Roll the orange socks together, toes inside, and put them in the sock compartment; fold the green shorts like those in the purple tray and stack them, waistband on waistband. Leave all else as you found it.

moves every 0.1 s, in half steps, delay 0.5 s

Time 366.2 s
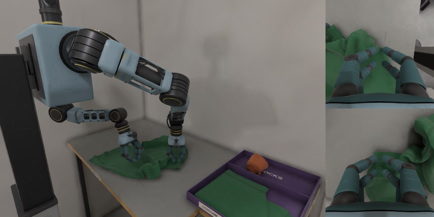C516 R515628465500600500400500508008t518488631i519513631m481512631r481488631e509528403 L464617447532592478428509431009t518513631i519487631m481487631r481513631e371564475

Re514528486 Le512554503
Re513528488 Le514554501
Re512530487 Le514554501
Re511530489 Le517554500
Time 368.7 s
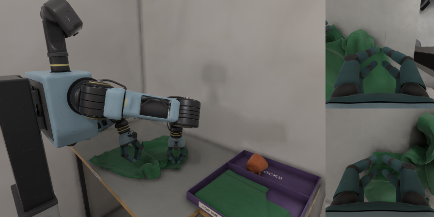C516 R514632466500600500400500508008t518488631i519513631m481512631r481488631e517546396 L464617447532592478428509431009t518513631i519487631m481487631r481513631e378597476

hold
hold
R498502499
R497504501
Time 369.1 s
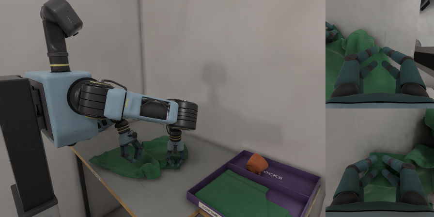C516 R514637468500600500400500508008t518488631i519513631m481512631r481488631e516549398 L464617447532592478428509431009t518513631i519487631m481487631r481513631e378597476

R497508501
R497508501
R498508499
R496508499
R496508499
R496510499t500499500
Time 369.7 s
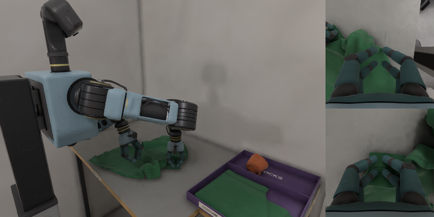C516 R514638468500600500400500508008t518488631i519513631m481512631r481488631e515549399 L464617447532592478428509431009t518513631i519487631m481487631r481513631e378597476

R498498499r500499500
hold
hold
Rm500501500
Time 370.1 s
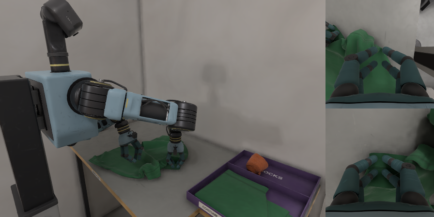C516 R514639468500600500400500508008t518488631i519513631m481512631r481488631e515550399 L464617447532592478428509431009t518513631i519487631m481487631r481513631e378597476

Rm500502500
Rm500501501
R500500500500498500500m500501501
R506502502501492498500
